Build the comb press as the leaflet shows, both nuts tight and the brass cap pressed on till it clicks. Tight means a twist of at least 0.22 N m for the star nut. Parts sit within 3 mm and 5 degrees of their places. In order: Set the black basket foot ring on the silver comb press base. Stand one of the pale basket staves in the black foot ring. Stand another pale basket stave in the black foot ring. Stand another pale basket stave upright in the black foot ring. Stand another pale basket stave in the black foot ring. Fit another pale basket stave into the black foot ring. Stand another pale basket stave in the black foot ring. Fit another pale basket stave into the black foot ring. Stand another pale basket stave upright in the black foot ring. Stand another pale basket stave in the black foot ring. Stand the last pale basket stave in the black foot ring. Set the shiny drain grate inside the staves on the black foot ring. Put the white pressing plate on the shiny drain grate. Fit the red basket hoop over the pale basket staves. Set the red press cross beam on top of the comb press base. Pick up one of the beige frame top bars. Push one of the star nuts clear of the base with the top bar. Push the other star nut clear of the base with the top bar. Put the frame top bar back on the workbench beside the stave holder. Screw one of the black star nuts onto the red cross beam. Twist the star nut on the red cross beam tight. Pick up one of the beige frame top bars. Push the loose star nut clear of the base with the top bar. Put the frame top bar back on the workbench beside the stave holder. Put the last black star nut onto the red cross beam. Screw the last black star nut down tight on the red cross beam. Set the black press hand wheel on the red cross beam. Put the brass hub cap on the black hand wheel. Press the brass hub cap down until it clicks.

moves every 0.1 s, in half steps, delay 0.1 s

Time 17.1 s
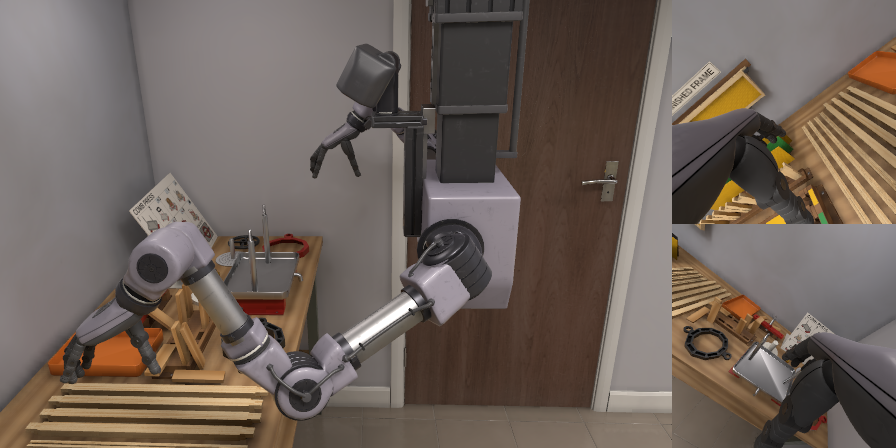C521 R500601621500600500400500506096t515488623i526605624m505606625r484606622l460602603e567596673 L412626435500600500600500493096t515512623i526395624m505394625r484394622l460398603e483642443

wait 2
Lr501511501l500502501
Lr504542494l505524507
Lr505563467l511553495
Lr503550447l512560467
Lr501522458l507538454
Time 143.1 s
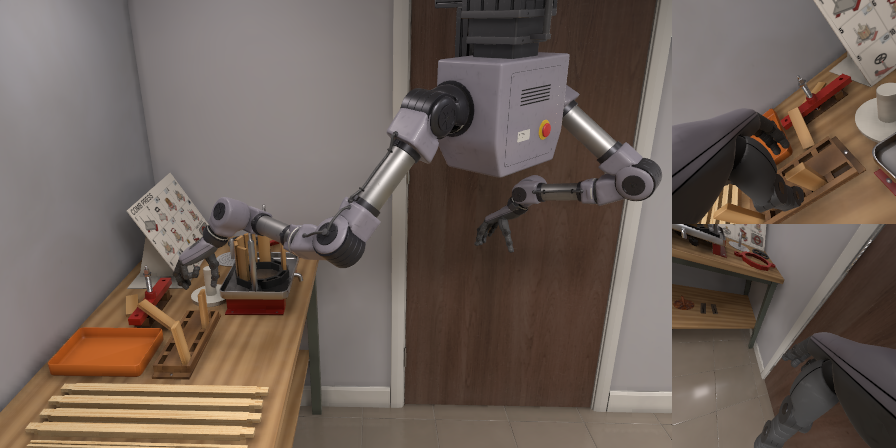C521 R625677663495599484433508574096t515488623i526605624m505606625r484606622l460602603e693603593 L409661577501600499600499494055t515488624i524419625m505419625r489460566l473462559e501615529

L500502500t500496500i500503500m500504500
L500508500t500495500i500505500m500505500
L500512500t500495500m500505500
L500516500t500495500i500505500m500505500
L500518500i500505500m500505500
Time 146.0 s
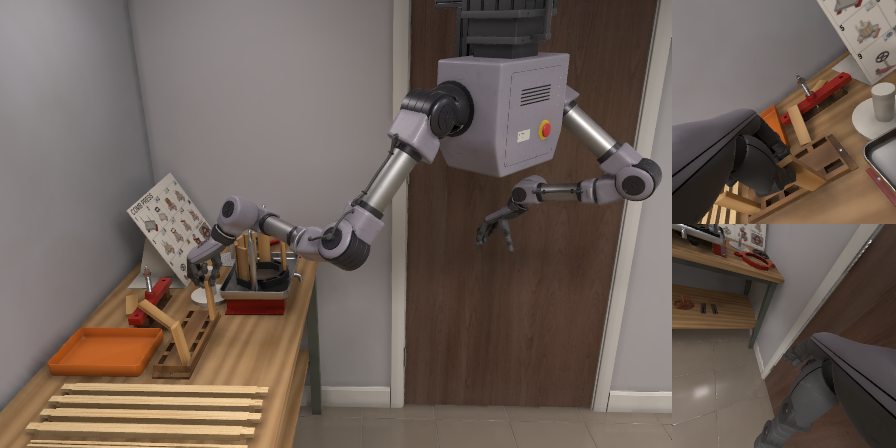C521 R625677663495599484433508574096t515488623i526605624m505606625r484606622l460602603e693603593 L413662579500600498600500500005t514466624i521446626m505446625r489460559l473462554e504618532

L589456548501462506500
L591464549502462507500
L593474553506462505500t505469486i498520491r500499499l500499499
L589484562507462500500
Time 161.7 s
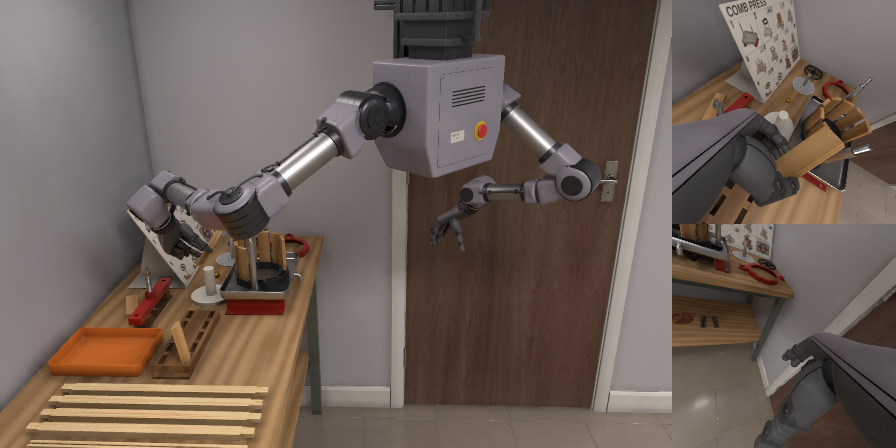C521 R587677665495599484433508573096t515488623i526605624m505606625r484606622l460602603e656603596 L412643590577562514552451430030t514477624i522432625m505432625r488457555l472460551e452591517

L538472503488474453500
L538474503488476453500
L536474505488476453500
L536476505486476452500
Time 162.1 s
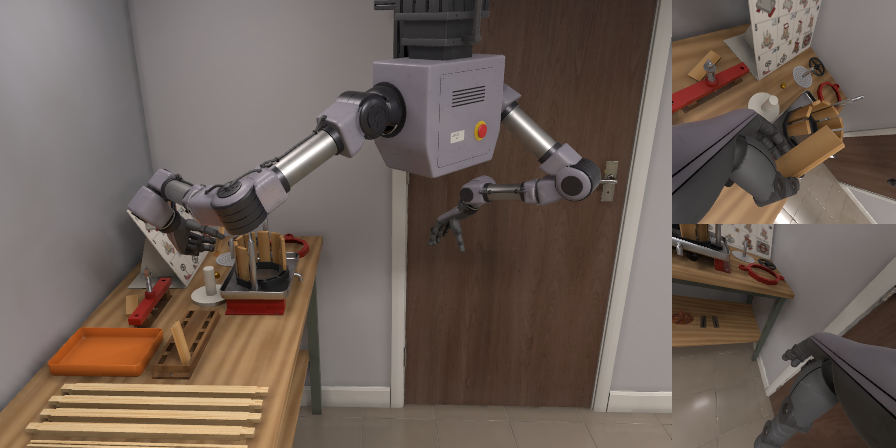C521 R587677665495599484433508573096t515488623i526605624m505606625r484606622l460602603e656603596 L419637591589539523545432442030t514477624i522432625m505432625r488457555l472460551e451588515

L535478507486478452500
L536480509488480453500
L536484509487480455500
L536486509485480454500
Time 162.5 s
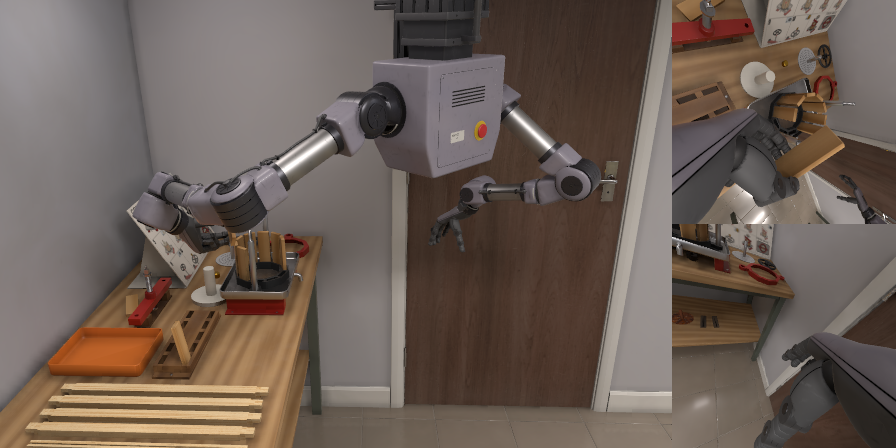C521 R587677665495599484433508573096t515488623i526605624m505606625r484606622l460602603e656603596 L428630594592507538524413458030t514477624i522432625m505432625r488457555l472460551e452586513

L534488511483480452500t505469489
L535490514485480451500
L535494517485480454500
L535496517485480454500
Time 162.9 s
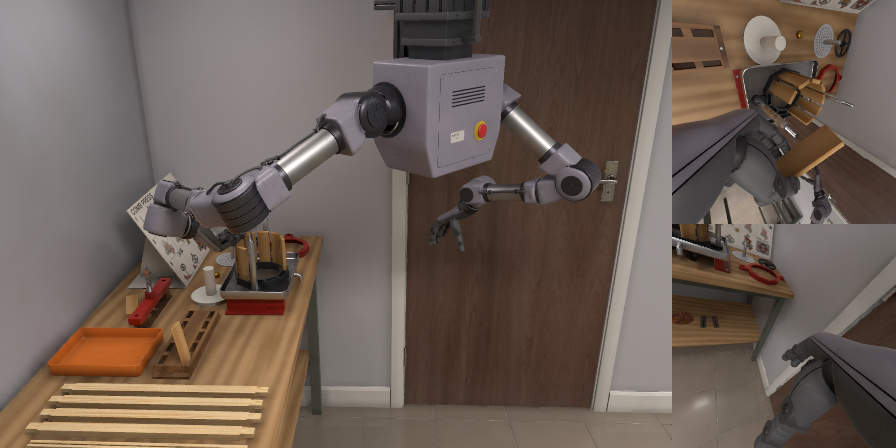C521 R587677665495599484433508573096t515488623i526605624m505606625r484606622l460602603e656603596 L434627596585484550501405469030t515477624i522432625m505432625r488457555l472460551e453586511

L532500517484480455500
L532504517482480454500
L534508521483480452500
L534512521484480455500
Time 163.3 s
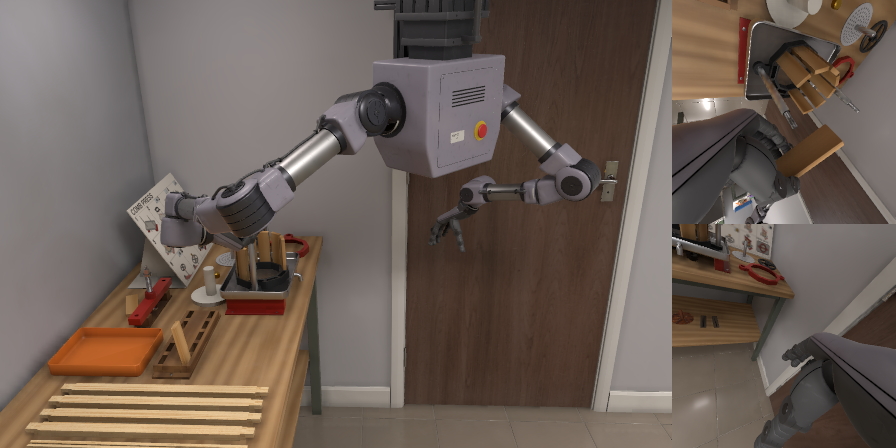C521 R587677665495599484433508573096t515488623i526605624m505606625r484606622l460602603e656603596 L442626601565463567468407480030t516477624i522432625m505432625r488457555l472460551e455587509

L533516523482480454500
L530518520482480454500
L532520521482480454500
L530522520483480457500
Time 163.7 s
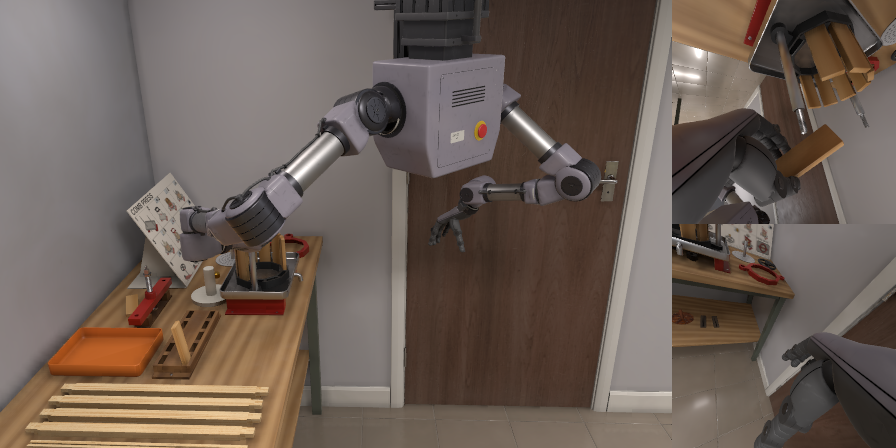C521 R587677665495599484433508573096t515488623i526605624m505606625r484606622l460602603e656603596 L448629606540455580441421484030t516477624i522432625m505432625r488457555l472460551e460591507

L527524520481478456500
L527526520482476454500
L523528520484476455500
L522530521484476455500
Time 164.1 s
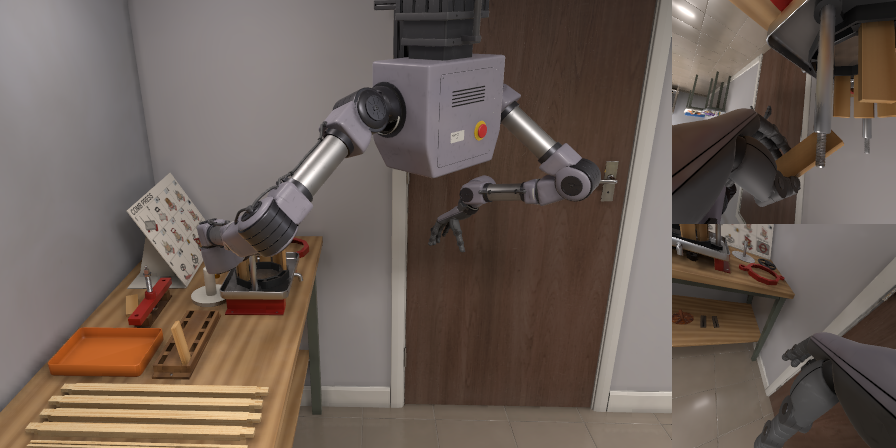C521 R587677665495599484433508573096t515488623i526605624m505606625r484606622l460602603e656603596 L452634610515457589423438483030t516477624i522432625m505432625r488457555l472460551e466595505

L517532520483476457500
L513534520483476457500
L508536519483474457500t502469489
L506538519485472456500
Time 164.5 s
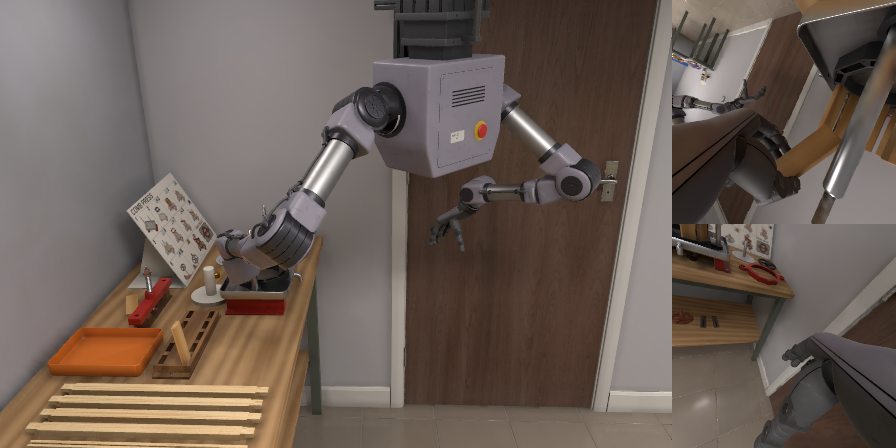C521 R587677665495599484433508573096t515488623i526605624m505606625r484606622l460602603e655603596 L454642615482470594410466472030t516477624i522432625m505432625r488457555l472460551e474601503

L500540517486470459500
L494542518486470459500
L490542517489472464500
L488540513493474470500
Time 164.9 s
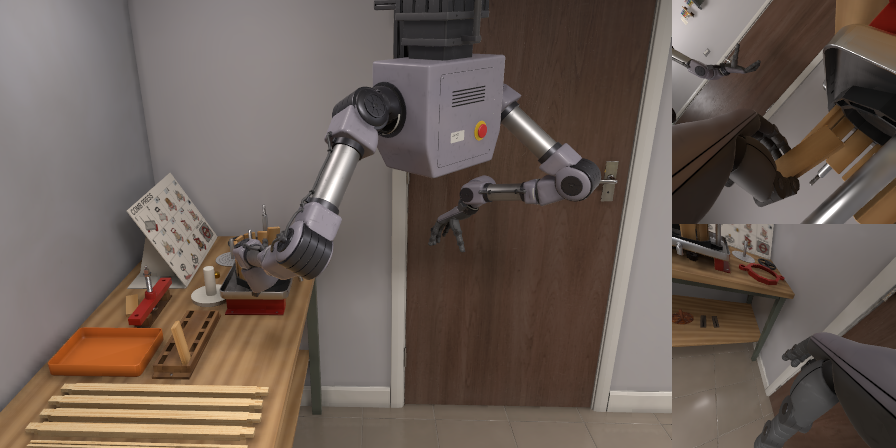C521 R587677665495599484433508573096t515488623i526605624m505606625r484606622l460602603e655603596 L453650619458487590411487457030t515477624i522432625m505432625r488457555l472460551e484608504

L491534508494482478500
L495524504496492489500
L498512503
hold
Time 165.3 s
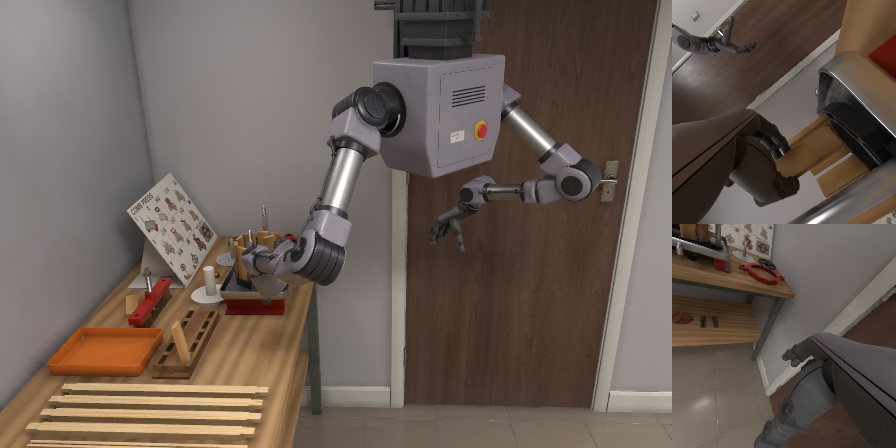C521 R587677665495599484433508573096t515488623i526605624m505606625r484606622l460602603e656603596 L451658621445499584416499445030t514477624i522432625m505432625r488457555l472460551e490613506

L500500500500500500500
hold
hold
L500504500
L498508499502498501500
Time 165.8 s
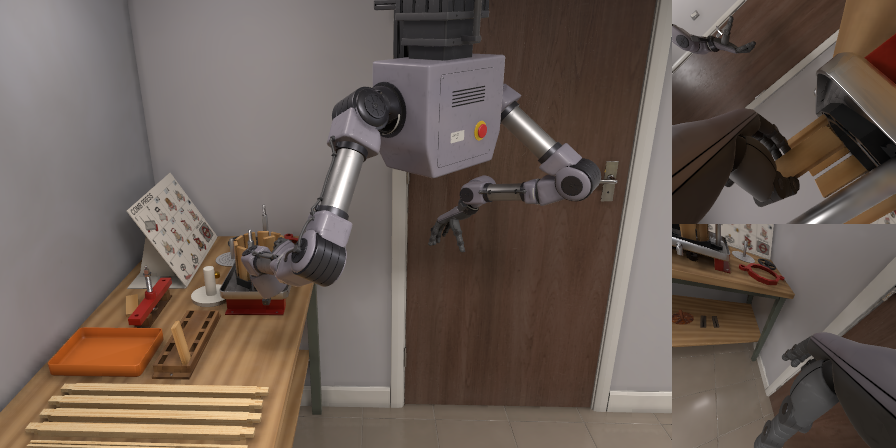C521 R587677665495599484433508573096t515488623i526605624m505606625r484606622l460602603e656603596 L451659621445499584416500445030t514477624i522432625m505432625r488457555l472460551e490614507

L498512499
L498512499
L500512500
L500510500
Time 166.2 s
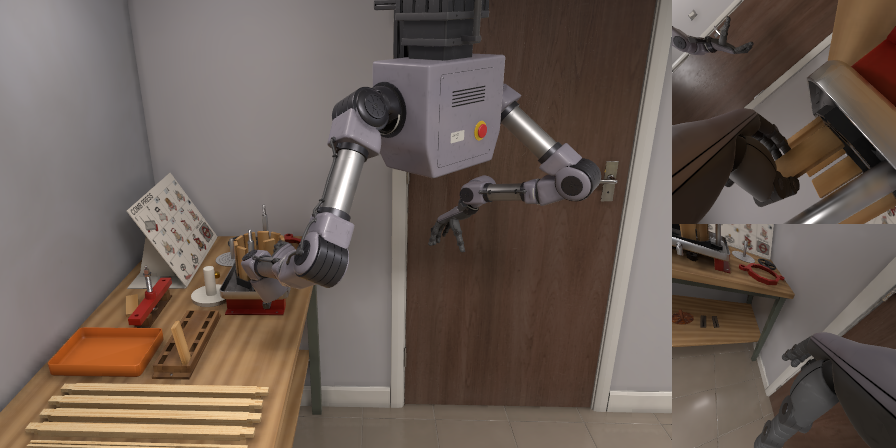C521 R587677665495599484433508573096t515488623i526605624m505606625r484606622l460602603e656603596 L451661620445498583417500445030t514477624i522432625m505432625r488457555l472460551e492615508

L500512500
L498512499
L500512500
L500512500
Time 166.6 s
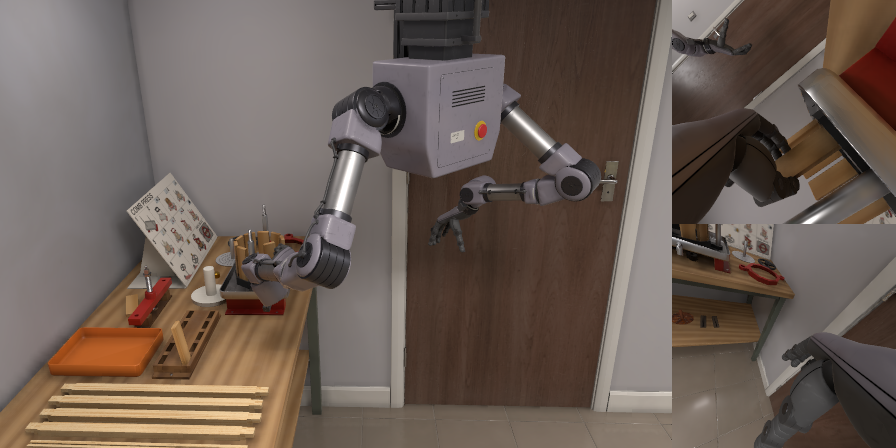C521 R587677665495599484433508573096t515488623i526605624m505606625r484606622l460602603e656603596 L451663620445498583417499445030t514477624i522432625m505432625r488457555l472460551e493617509

L500512500
L500512500
L500512500
L500512500
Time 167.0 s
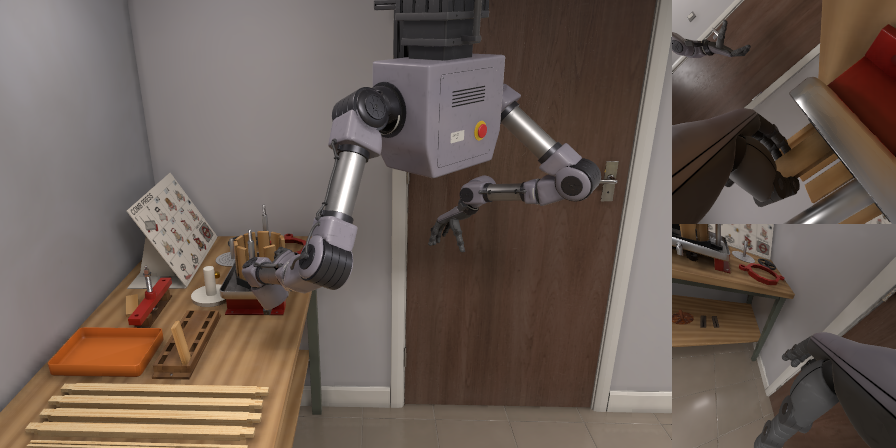C521 R587677665495599484433508573096t515488623i526605624m505606625r484606622l460602603e656603596 L451666620445498583417500445030t514477624i522432625m505432625r488457555l472460551e494618511

L499510502
L500512500t505469489
L501500498
hold
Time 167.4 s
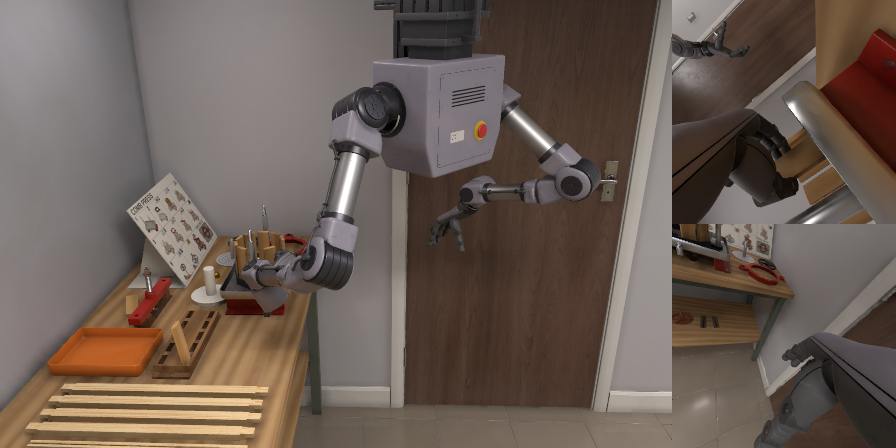C521 R587677665495599484433508573096t515488623i526605624m505606625r484606622l460602603e656603596 L451667621445497583417500445030t513477624i522432625m505432625r488457555l472460551e494620512

L501498498
hold
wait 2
Lt503484496i499508498m500508498
L500498500t499500500i500501500m500501500
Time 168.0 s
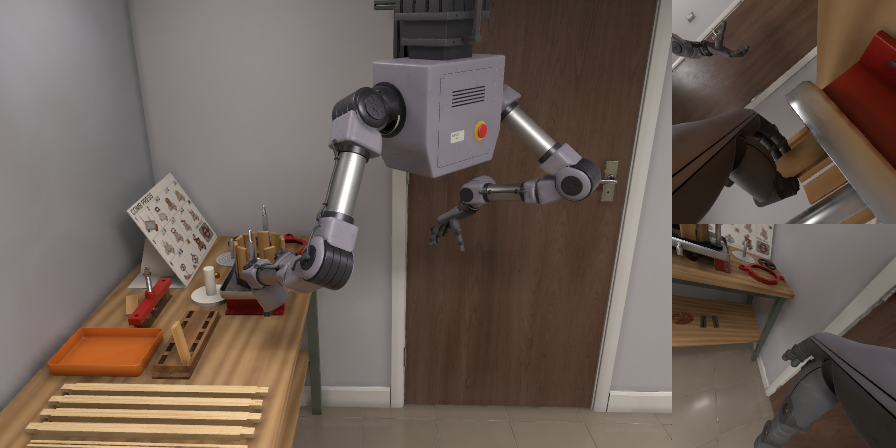C521 R587677665495599484433508573096t515488623i526605624m505606625r484606622l460602603e656603596 L451667620445498583417499445030t514477624i522432625m505432625r488457555l472460551e494619511

Lt500501500i500499500m500499500
hold
Lt500499500i500499500m500499500
L500498500t500500499i500499500m500499500
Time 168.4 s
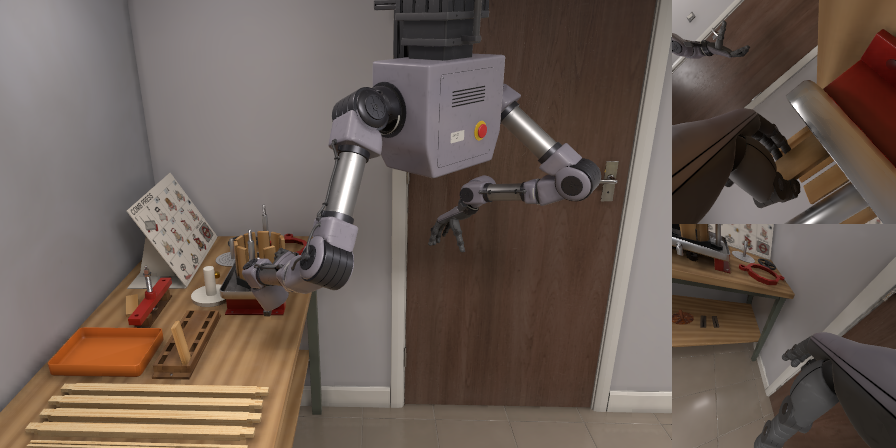C521 R587677665495599484433508573096t515488623i526605624m505606625r484606622l460602603e656603596 L451667620445498583417500445034t514480624i523430625m505430625r488457555l472460551e494619511

L504494495t500504500i500495500m500495500r500500501
L507488488t501507500i501492500m500491500r500502505l500501504
L512480477499502504500t501509500i501490500m500490500r500501505l501502505
L517476468500506507500t501505500r500501505l501502506
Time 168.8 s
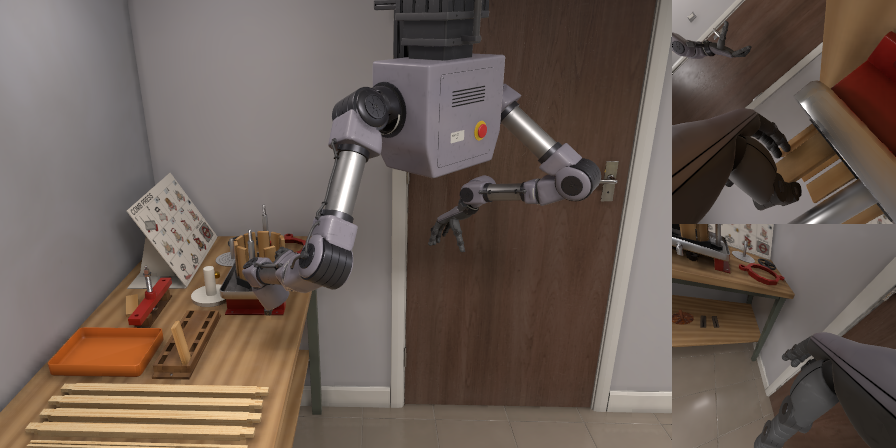C521 R587677665495599484433508573096t515488623i526605624m505606625r484606622l460602603e656603596 L452665619445498583417499445046t515484624i523424625m505423626r488459558l473461553e494617510

L515482464498516516500t500502500r500501505l500501504
L511490463495524524500r500501505l500500503
L503500460493532532500l500500502
L497504458492536537500r500500502
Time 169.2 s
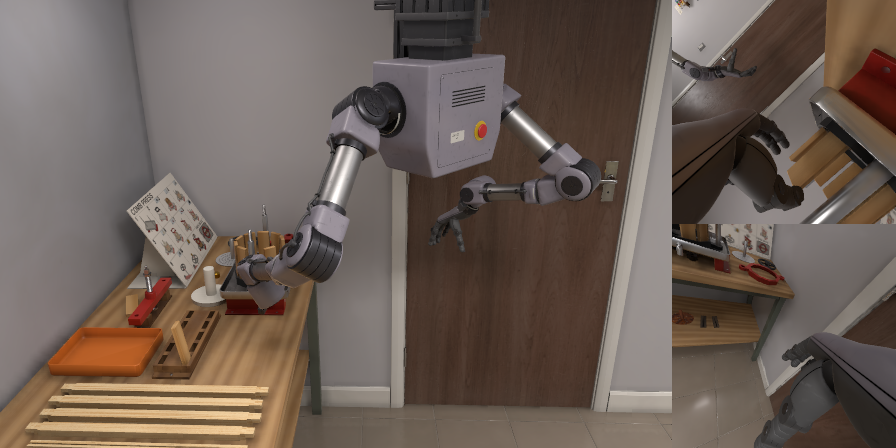C521 R587677665495599484433508573096t515488623i526605624m505606625r484606622l460602603e656603596 L455662612454494588412489453054t515488624i524419625m505419626r489460564l473462558e488610503

L489504459492538537500
L482502461492536537500
L477500460492536537500
L473498460491536536500
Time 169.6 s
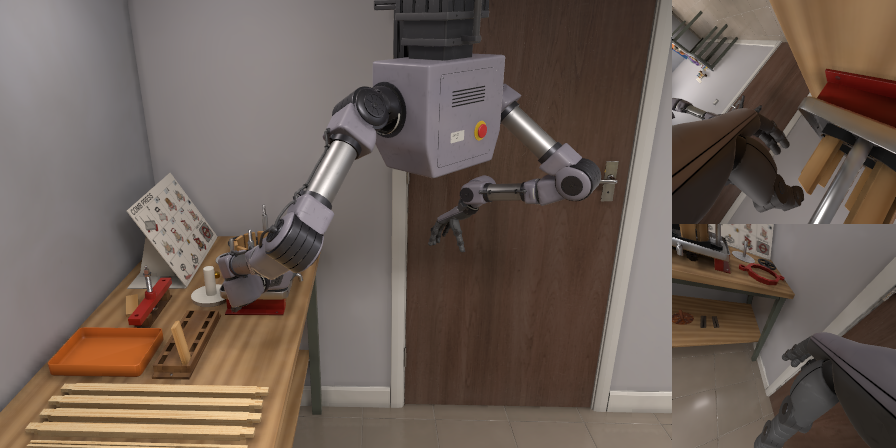C521 R587677665495599484433508573096t515488623i526605624m505606625r484606622l460602603e656603596 L454662604481491598409463479054t515488624i524419625m505419626r489460566l473462559e479603502

L469496461491538536500
L468496463491538536500
L467494465492536534500
L465492463492538534500
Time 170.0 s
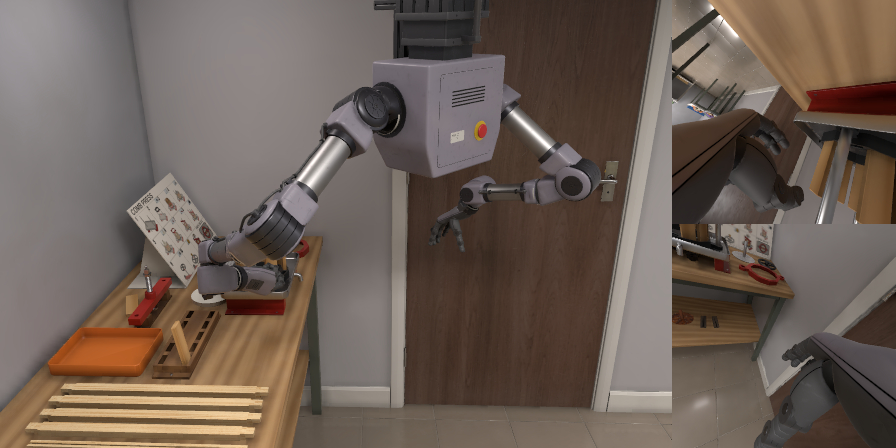C521 R587677665495599484433508573096t515488623i526605624m505606625r484606622l460602603e656603596 L449662596510496599420440506054t515488624i524419625m505419626r489460566l473462559e470596503

L465492463492538534500
L467492465492538534500
L469492464492540534500
L469492464490540533500
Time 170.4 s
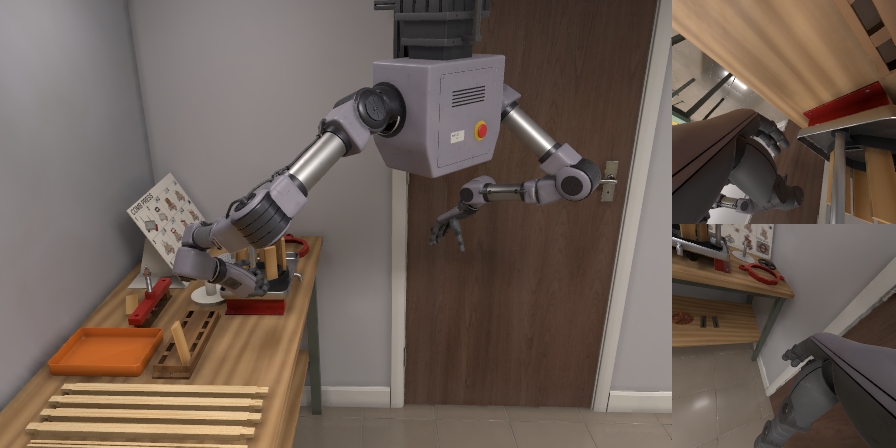C521 R587677665495599484433508573096t515488623i526605624m505606625r484606622l460602603e656603596 L443660587537507593442424529054t515488624i524419625m505419626r489460566l473462559e463591504

L470494467489540532500
L470494467489540532500
L470494467490540530500
L471494465490540530500
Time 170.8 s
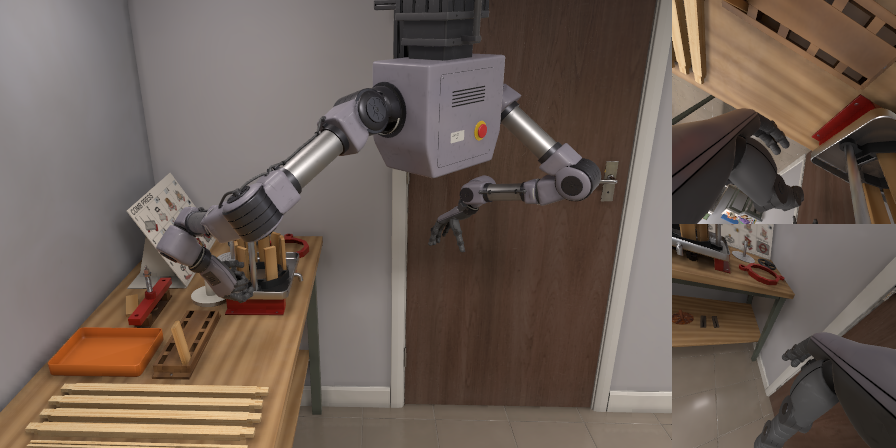C521 R587677665495599484433508573096t515488623i526605624m505606625r484606622l460602603e656603596 L437660579559525577473416548054t515488624i524419625m505419626r489460566l473462559e459588506

L473494467490542530500
L471494468488542529500
L469496469488542529500
L469496469488542529500
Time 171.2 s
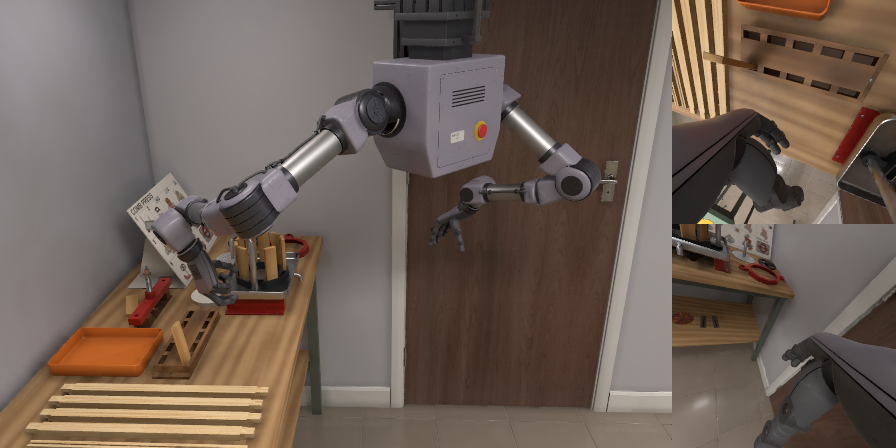C521 R587677665495599484433508573096t515488623i526605624m505606625r484606622l460602603e656603596 L431659571572544554508418557054t515488624i524419625m505419626r489460566l473462559e457587507

L469496469487542530500
L469496469485542529500
L470496470485542526500
L470496473486542525500
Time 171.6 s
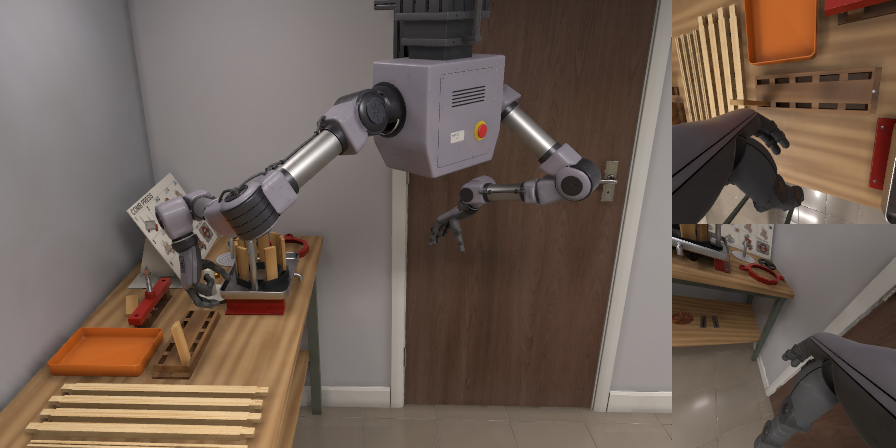C521 R587677665495599484433508573096t515488623i526605624m505606625r484606622l460602603e656603596 L424659563572564526542429556054t515488624i524419625m505419626r489460566l473462559e458588508

L470496473485542526500
L472496471484542525500
L472496471484544525500
L472496471482544524500
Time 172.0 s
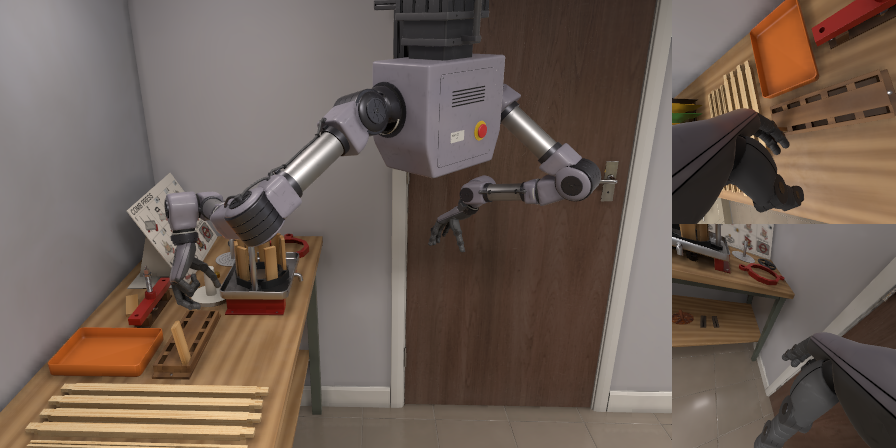C521 R587677665495599484433508573096t515488623i526605624m505606625r484606622l460602603e656603596 L416658555561579493573447544054t515488624i524419625m505419626r489460566l473462559e460591508

L470498470482542524500
L472500471480542523500
L471504468479542522500
L471506468479542522500
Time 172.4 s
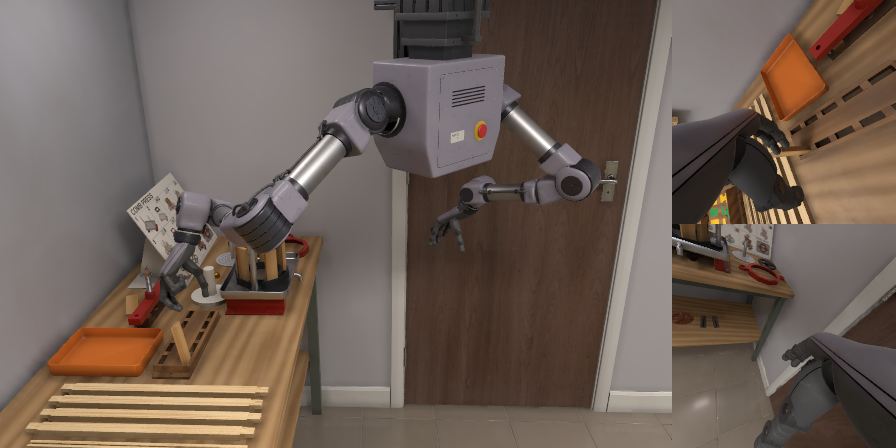C521 R587677665495599484433508573096t515488623i526605624m505606625r484606622l460602603e656603596 L410658549543585469589464526054t515488624i524419625m505419626r489460566l473462559e463594506

L473510467479540522500
L474512468479538522500
L482512474482530517500
L489508482487520510500
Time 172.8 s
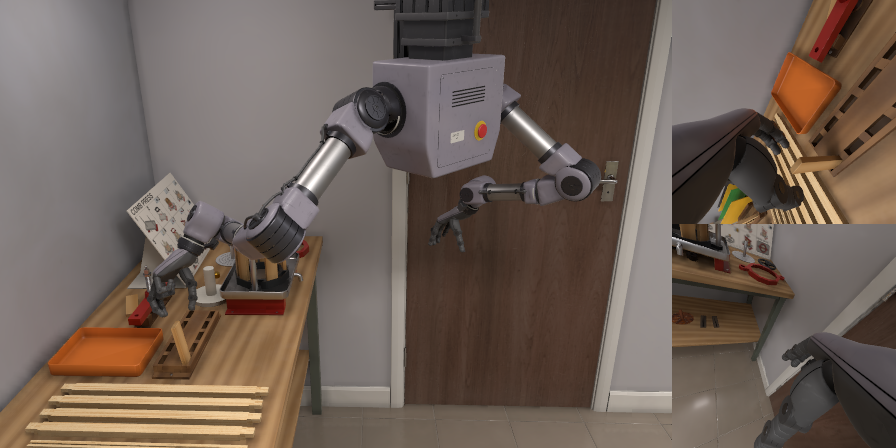C521 R587677665495599484433508573096t515488623i526605624m505606625r484606622l460602603e656603596 L403660541515582445598482500054t515488624i524419625m505419626r489460566l473462559e470599504

L493504490494510505500
hold
hold
hold
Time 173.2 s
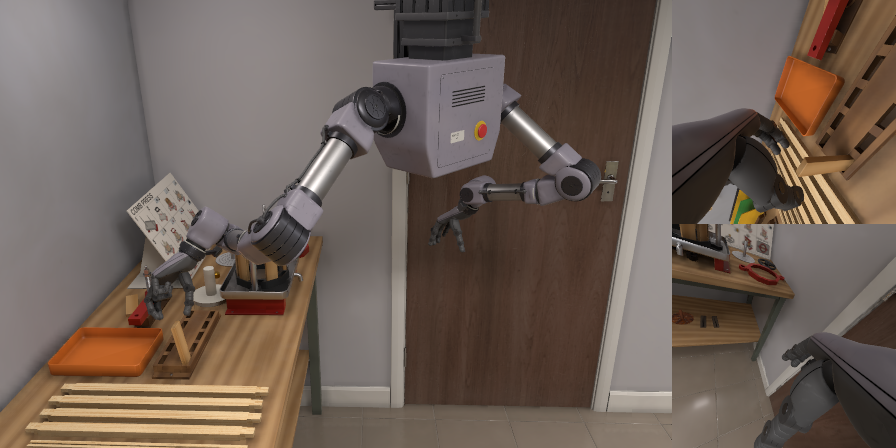C521 R587677665495599484433508573096t515488623i526605624m505606625r484606622l460602603e656603596 L401661539509580441599485494054t515488624i524419625m505419626r489460566l473462559e472600503

R500498500
R500490500e500490500 L500490500e502494501
R500474500e500472500 L500474500e502476501
R500458500e500458500 L500458500e500458500
R500450500e502454501 L500450500e497450498
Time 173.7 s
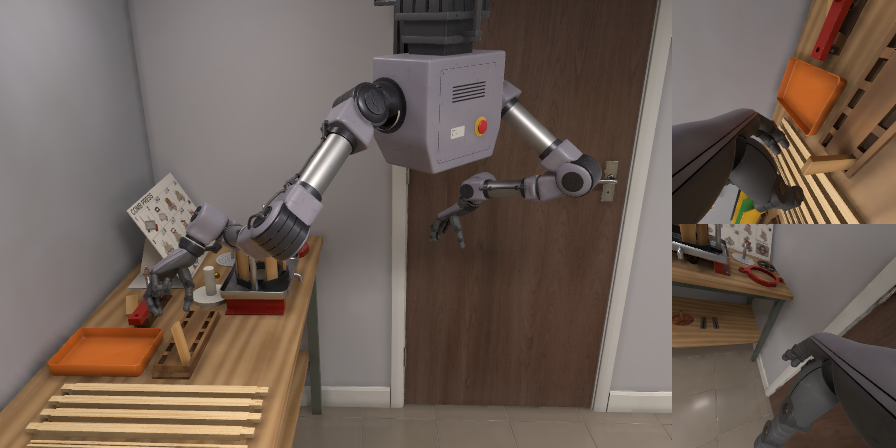C521 R587673665495599484433508573096t515488623i526605624m505606625r484606622l460602603e656601596 L401657539509580441599485494054t515488624i524419625m505419626r489460566l473462559e472597503

R500452500e502454501 L500452500e497450498
R500460500e498458499 L500460500e503462502
R500476500e496472499 L500476500e506480505
hold
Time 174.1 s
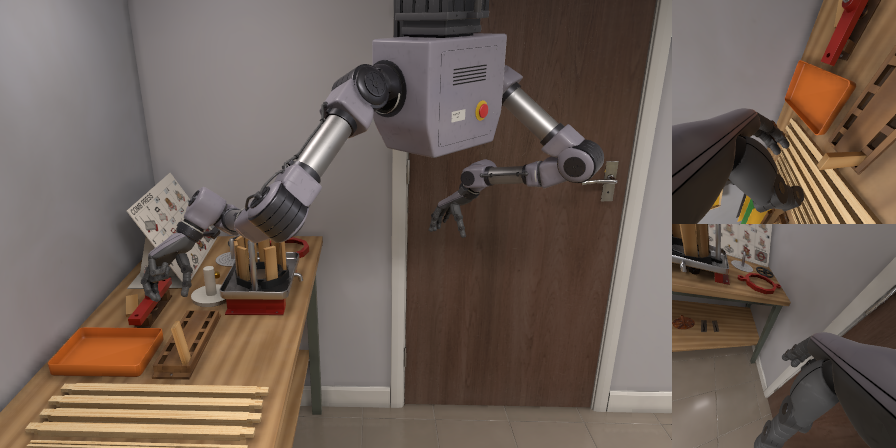C521 R587663665495599484433508573096t515488623i526605624m505606625r484606622l460602603e656591596 L401647539509580441599485494054t515488624i524419625m505419626r489460566l473462559e472587503

R500500500
L500500500
hold
hold
L500512500t500496500i500503500m500504500
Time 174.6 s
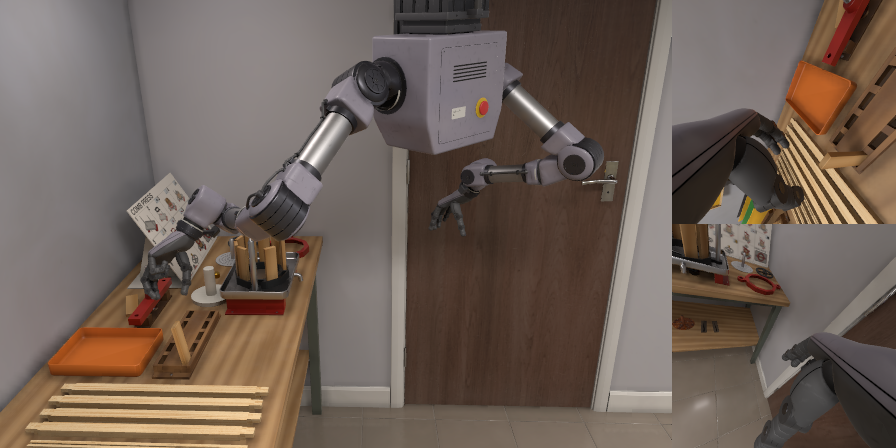C521 R587663665495599484433508573096t515488623i526605624m505606625r484606622l460602603e655590596 L401647539509580441599485494054t515488624i524419625m505419626r489460566l473462559e472587504

L498526499t500495500i500505500m500505500
L498546499t500495500m500505500
L501558498t500496500i500505500m500505500
L502554501t500496500i500505500m500504500
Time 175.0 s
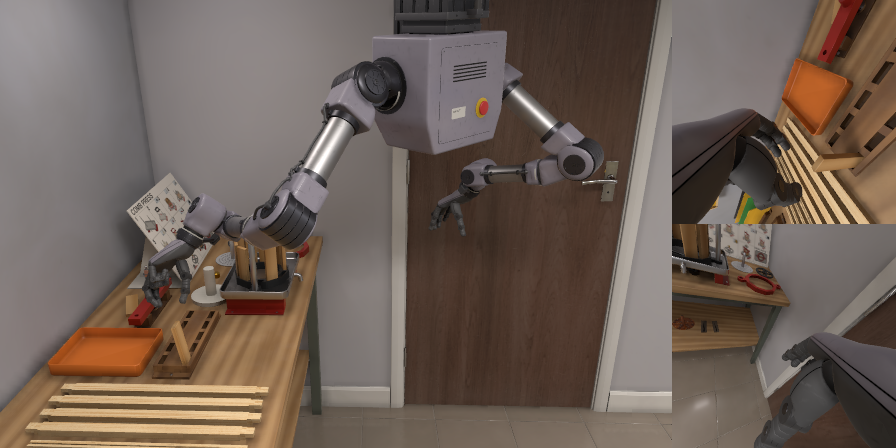C521 R587663665495599484433508573096t515488623i526605624m505606625r484606622l460602603e655590596 L401652538509580441599485494046t515484624i523423625m505423626r489460566l473462559e476593507

L502536501t500496500
L500518500m500502500
Lt501492499i500504499m500505499r500500498l500500498
Lt500501500i500501500m500501500r500501500l500500501
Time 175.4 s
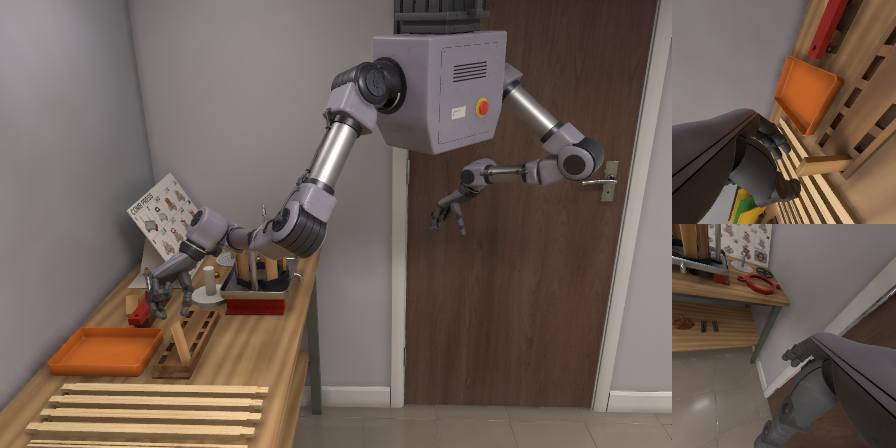C521 R587663665495599484433508573096t515488623i526605624m505606625r484606622l460602603e655590596 L401661539509580441599485494036t515479624i523428625m505428625r489460566l473462559e481600512

Lt500501500i500499500m500499500r500500501l500500501
L500500500t499501500i500500501m500501500r500500501l500500501
L500508500t500496500i500504500m500505500
L503520500i500505500
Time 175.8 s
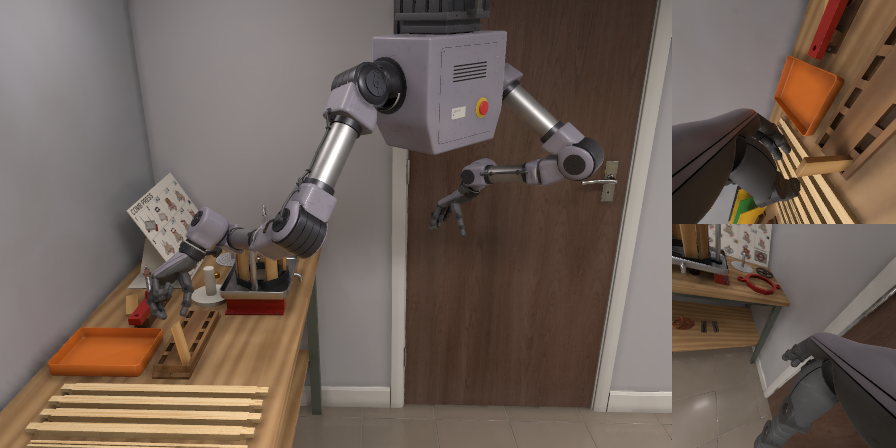C521 R587663665495599484433508573096t515488623i526605624m505606625r484606622l460602603e656590596 L401661539509580441599485494034t515478624i523429626m505430625r489460566l473462560e481600512

L504532501i499506500m500505500
L506540499503500500500t500497500i500505500m500505500
L504536501503502500500t500497500i499506500m500505500
L504526498t500497500i499506500m500505500
